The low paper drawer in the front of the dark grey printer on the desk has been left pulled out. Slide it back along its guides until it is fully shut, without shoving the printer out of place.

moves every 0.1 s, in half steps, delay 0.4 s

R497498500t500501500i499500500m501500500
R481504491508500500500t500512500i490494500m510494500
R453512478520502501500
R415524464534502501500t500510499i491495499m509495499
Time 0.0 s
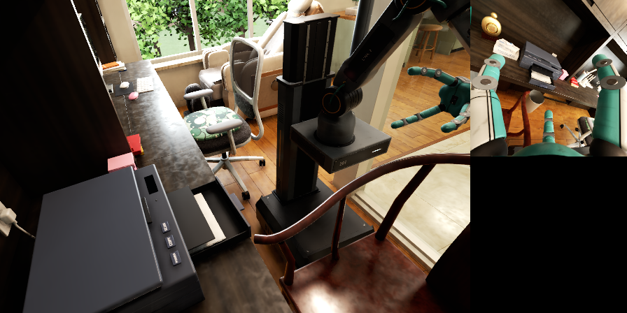C537 R596572382402507480480495598142t500418647i571541647m429541647e618523446

R384536457545502499500t500507499i491495499m509495499
R365546456551502497500t500506500i492495500m508495500
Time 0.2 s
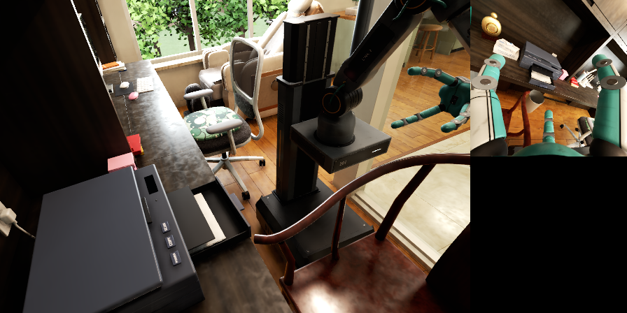C537 R596572382402507480480495598142t500419647i570540647m430540647e618523446

R356554464554502494500t500505500i496497500m504497500
R355562475553500490500t500504500i499500500m501500500
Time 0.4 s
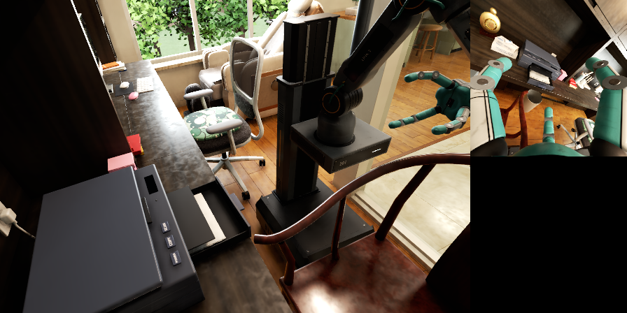C537 R591573380402508481481488597125t500429647i561535647m439535647e617523445

R355566487552500485500t500502501i490494500m510494500
R357570498548500481500t500501500i498499500m502499500
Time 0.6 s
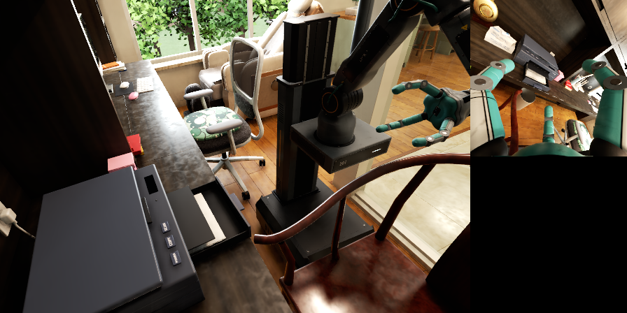C537 R581576375402510484482474595114t500434646i556532646m444532646e614523442

R358574508546500479500t500503500i494497500m506497500
R363576520542498475500t500502500i503502500m497502500
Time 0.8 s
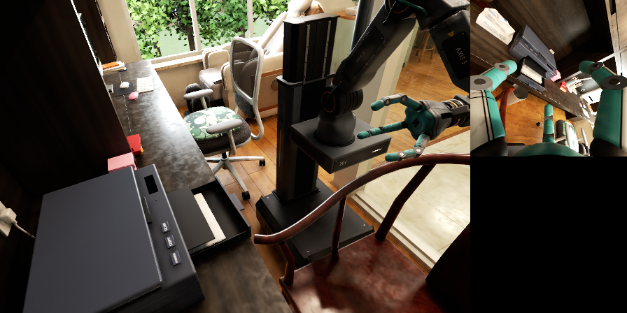C537 R568581372402514487482459590108t500437647i554531647m446531647e609523439

R366580531542498472500t500501500i503502500m497502500
R371582543538498468500
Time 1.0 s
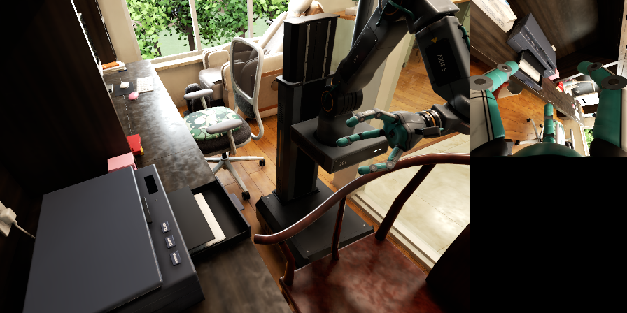C537 R556588371403520490480447582101t500438647i549528647m451528647e604524436

R376586551534498466500
R383588561530498464500
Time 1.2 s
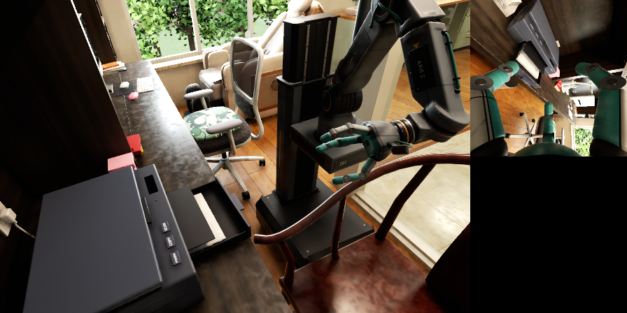C537 R543594372404527493477437574098t500440647i548528647m452528647e599524434

R389588569527496462500
R396588579523496460500
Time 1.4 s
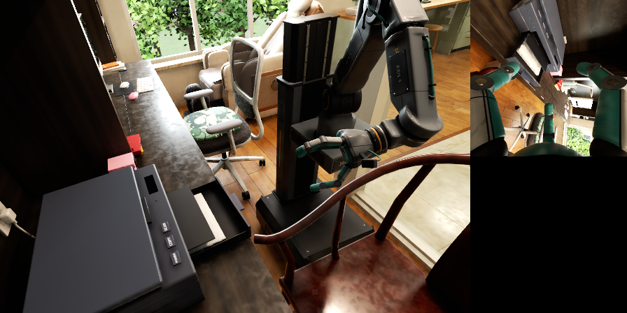C537 R532602374406535497472430566102t500440647i551529647m449529647e593525433

R403588586519496458500
R413588591513496458500
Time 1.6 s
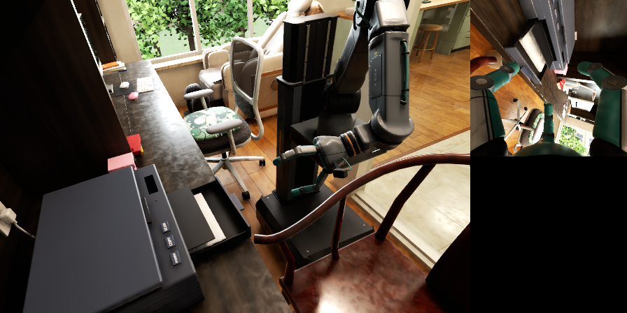C537 R521610379411545501464427558103t500440647i551530647m449530647e586525432

R424584594507494458500
R438574589503496462500
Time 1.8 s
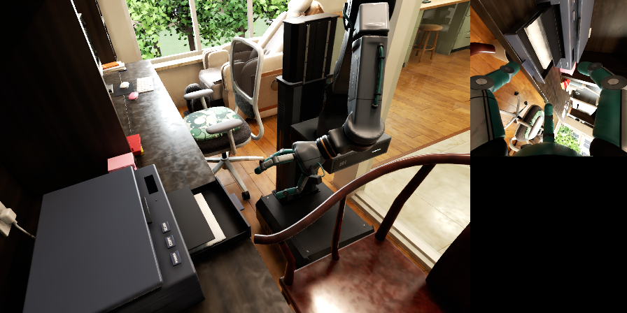C537 R511618385416554504455427551103t500440647i551530647m449530647e580526433

R454560577499496469500
R472540553497498479500
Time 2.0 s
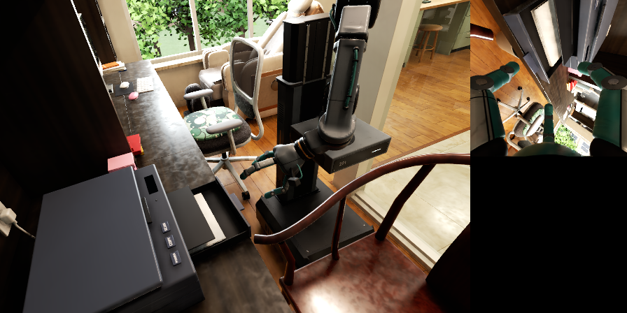C537 R503626393423564507446430547103t500440647i552530647m449530647e573526434

R486518526498498489500
hold
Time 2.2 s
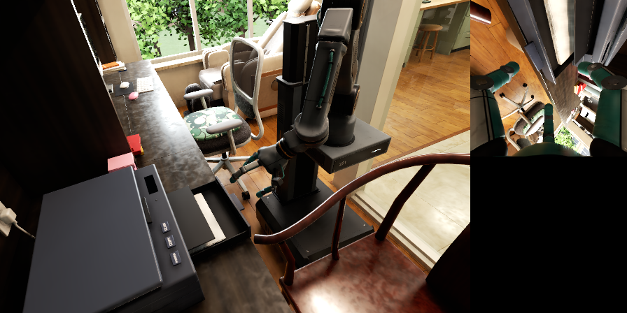C537 R496634401432573508437436544103t500440647i551530647m448530647e566527437

hold
hold
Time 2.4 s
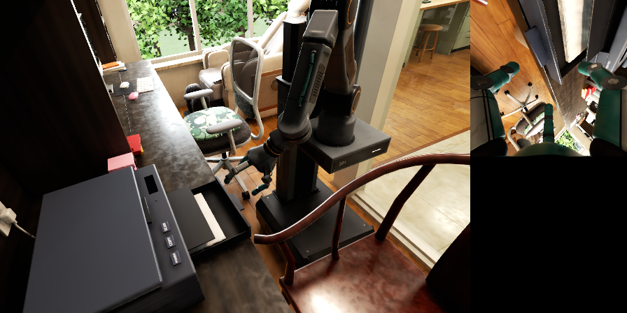C537 R492640408439579507431443544103t500440647i551530647m448530647e560527439

hold
hold
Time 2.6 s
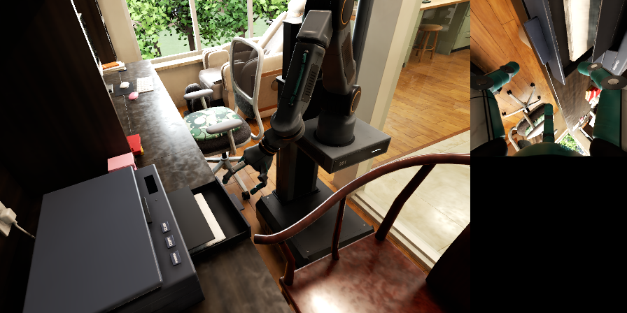C537 R491641410441581506429445544103t500440647i552530647m448530647e558527441

hold
hold
R487508495502500509500
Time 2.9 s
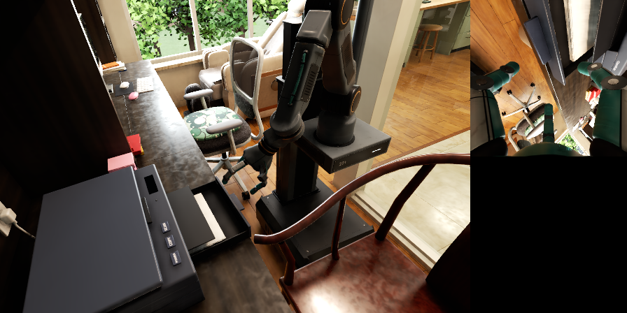C537 R491641409442581506429445544103t500440647i552530647m448530647e558527441

R475518488502498517500
R465520480503496524500
R466512477502496526500
R466502477502496526500
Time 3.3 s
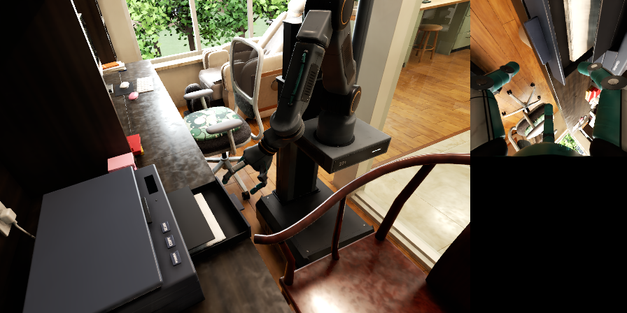C537 R491641409441581506429445544103t500440647i552530647m448530647e558527441

R464496476502496528500
R457494471503494533500
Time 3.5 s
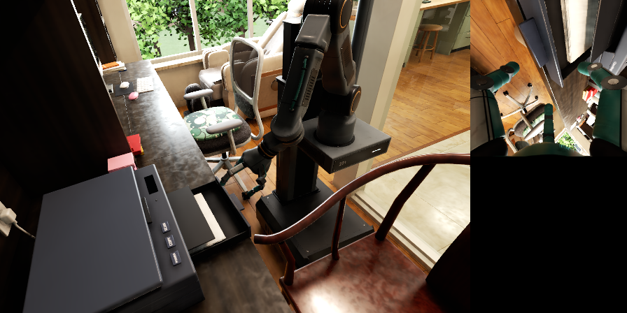C537 R488643408437577506432441543103t500440647i552530647m448530647e557529439

R448492464502492541500
R437492458502490550500
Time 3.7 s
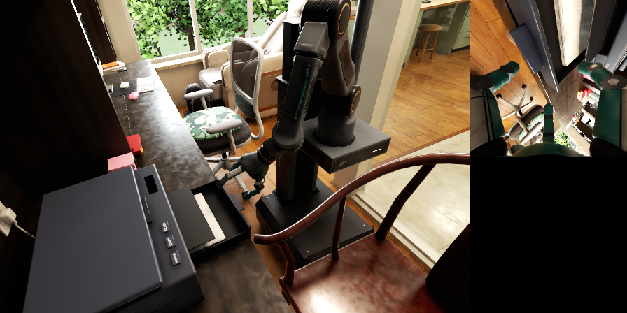C537 R485644406431572506436435541103t500440647i552530647m448530647e555531436

R428494452502490555500
R426496449500490559500
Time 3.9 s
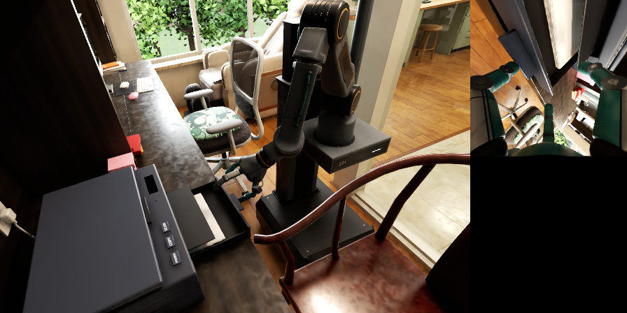C537 R482644404425566506441430540104t500440647i552530647m448530647e554534433

R426498449500490559500t500502500
R430500453499490558500
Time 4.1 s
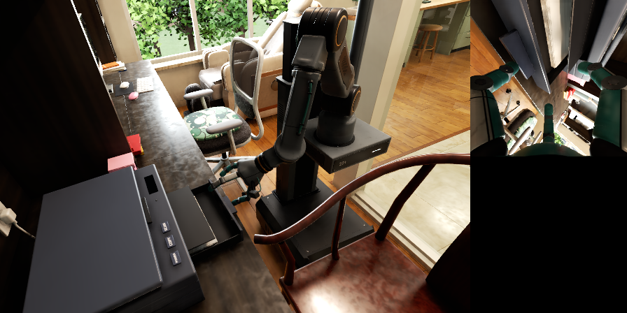C537 R477643401418557504449423538104t500439647i552530647m448530647e552537429

R435500459498490551500
R446500468497492535500
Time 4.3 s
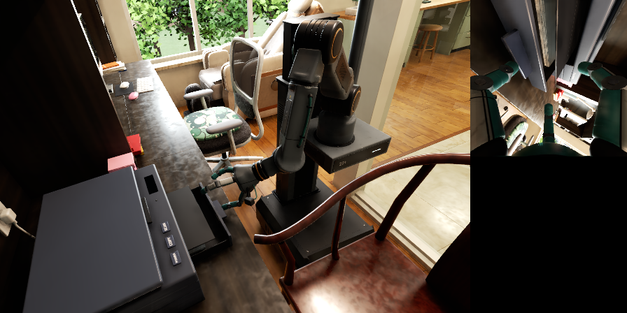C537 R470642397410543502461415536104t500439647i552530647m449530647e549543424

R454498477498496518500t500502500
R465498483
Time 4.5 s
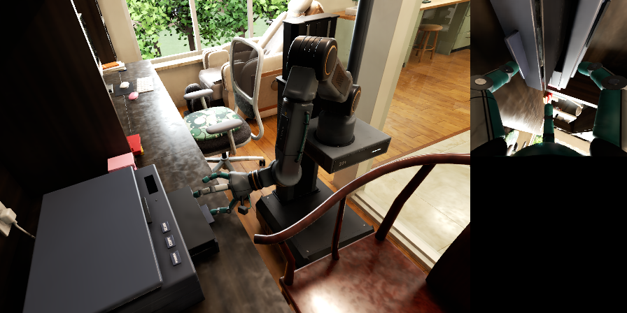C537 R463641392404526499475410535104t500440647i552530647m449530647e544551419

R472498487
R481498491
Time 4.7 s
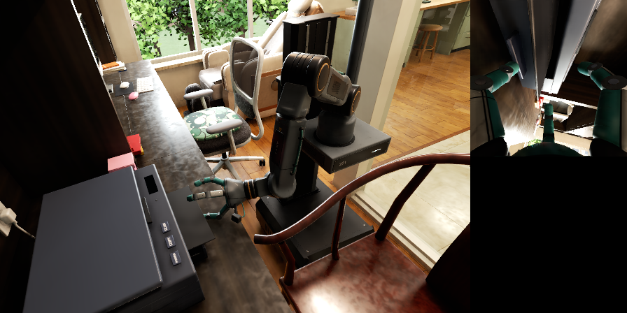C537 R457641388401512496488407535103t500440646i552530647m449530647e540559415

R485498492
R490498495
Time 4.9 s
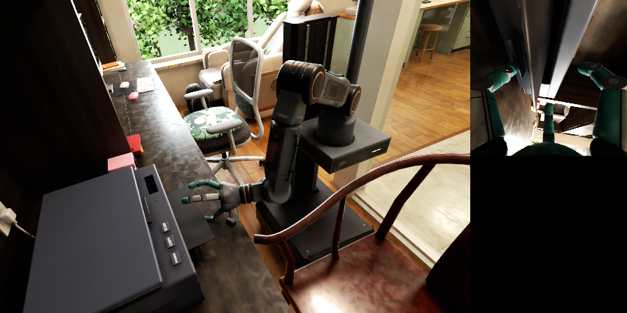C537 R454641386400508495491407536103t500440646i552530647m449530647e537564414

hold
Rt500500501
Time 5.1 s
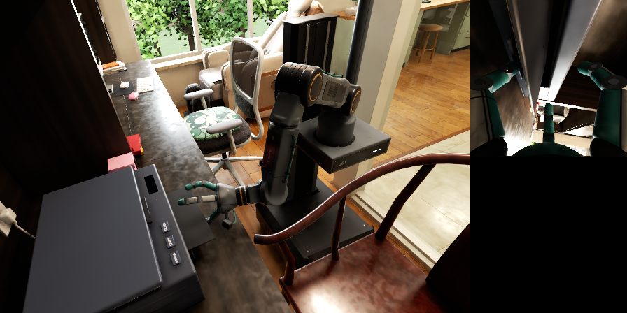C537 R451641385400507495492407535103t500440646i552530647m449530647e536565414

hold
hold
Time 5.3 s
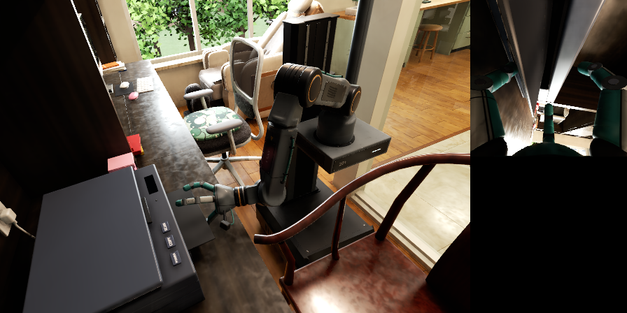C537 R450641384400507495491407535103t500441646i552530647m449530647e535566414

R519496509499502501500t500487500i510506500m489506500
R544494522500506497500t500473499i517509501m483509501
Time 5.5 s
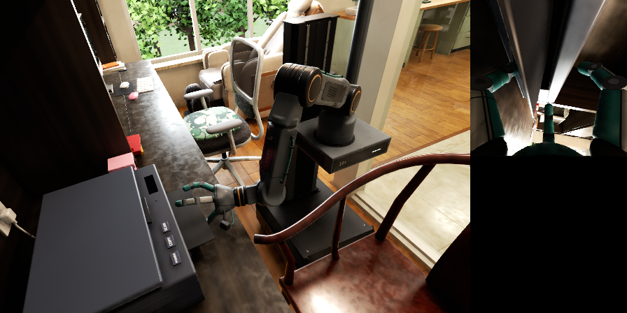C537 R450641384400508495491407535103t500441646i552530647m449530647e535566414

R571492536499508487500t500475498i516509500m484509500
R582486545500510476500t500491499i510506499m490506499
R583474546499510466500t500501500
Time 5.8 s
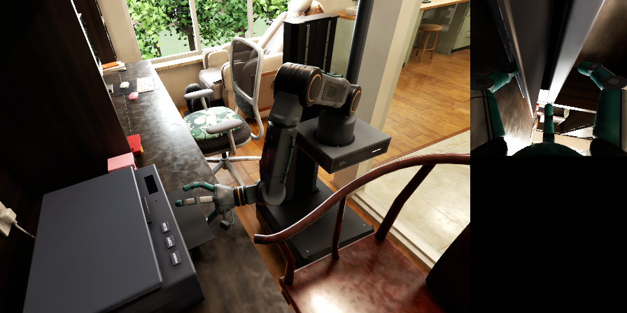C537 R450641384400508495491407535103t500441647i552530647m449530647e535566414

R579466547500512459500
R570456544499510455500
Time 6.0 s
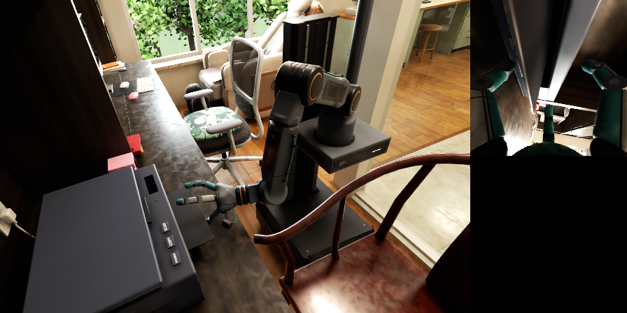C537 R453641386400509496490407535127t500427647i561535648m439535648e537564414

R558452539498510453500
R541454530496506460500
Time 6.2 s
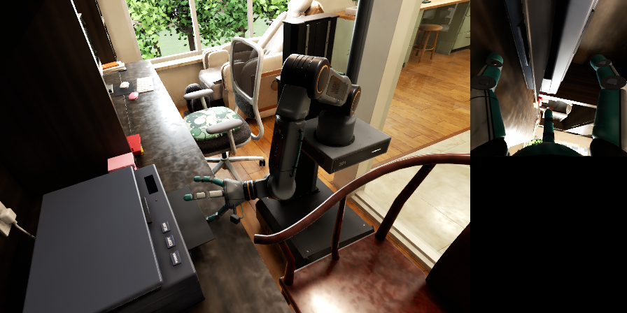C537 R460640389401515498486408536142t500416646i570540647m430540647e541559415

R527462521499504469500
R515476511498502480500
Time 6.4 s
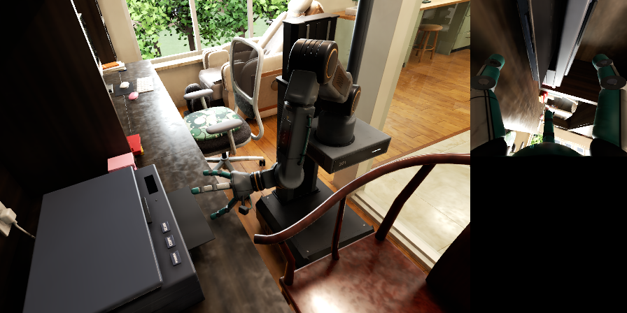C537 R467638394403526501476410536142t500418646i571541647m429541647e546550418

R507486505499502490500
hold
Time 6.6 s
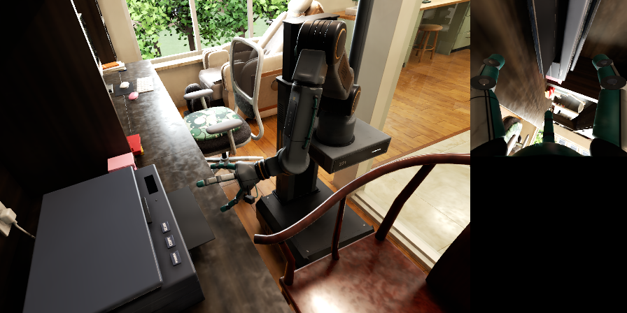C537 R472634397408538504466414537142t500418646i571541647m429541646e551541425

hold
hold
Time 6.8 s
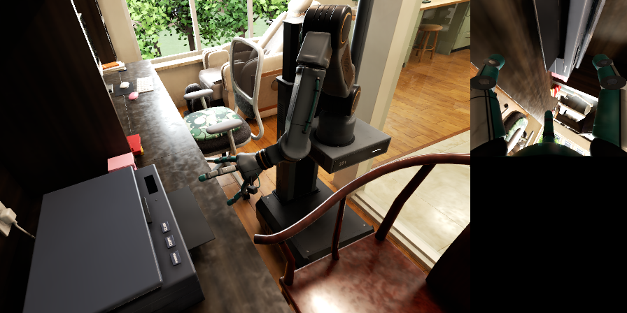C537 R475631400412548504457418538142t500418646i571541647m429541646e555535430

hold
hold
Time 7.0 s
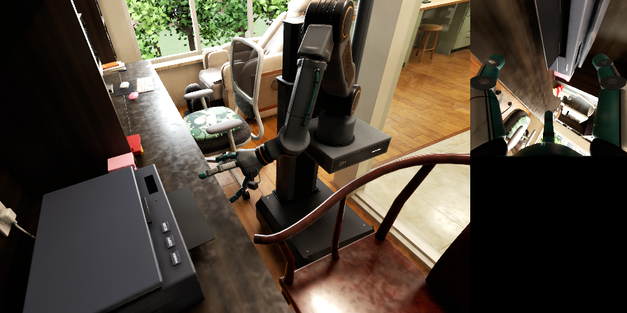C537 R476630400414551505454420539142t500418646i571541647m428541646e556533433

hold
hold
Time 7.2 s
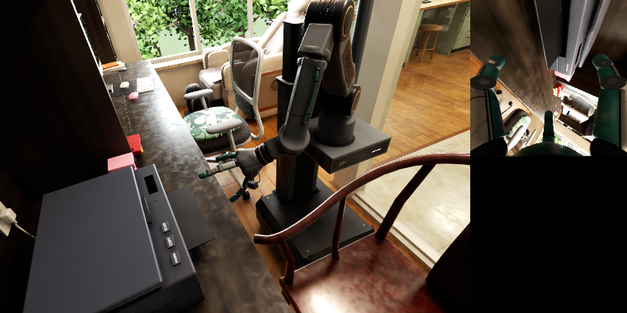C537 R476630400414551505454420539142t500418646i571541647m429541646e556532433

hold
hold
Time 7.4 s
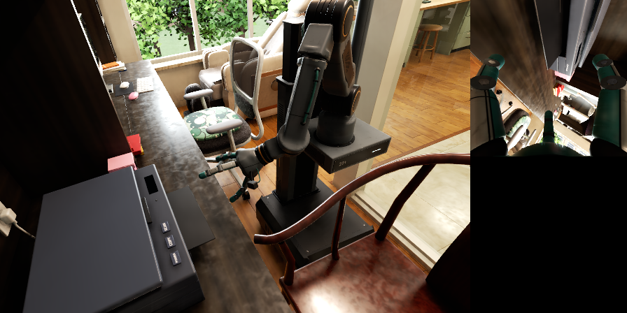C537 R476630400414551505454420539142t500418646i571541647m429541646e556532433

hold
hold
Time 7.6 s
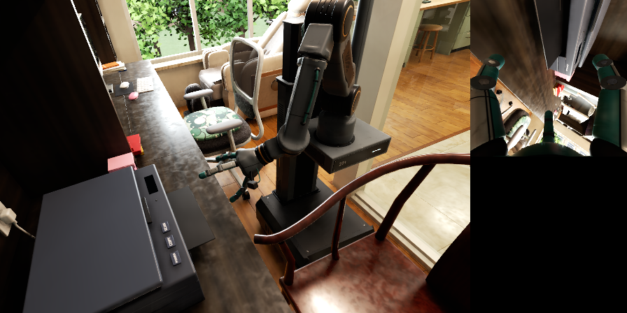C537 R476630400414551505454420539142t500418646i571541647m428541646e556532433

hold
hold
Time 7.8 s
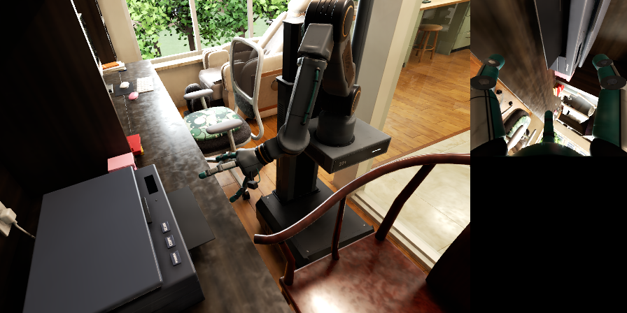C537 R476630400414551505454420539142t500418646i571541647m428541646e556532433

done
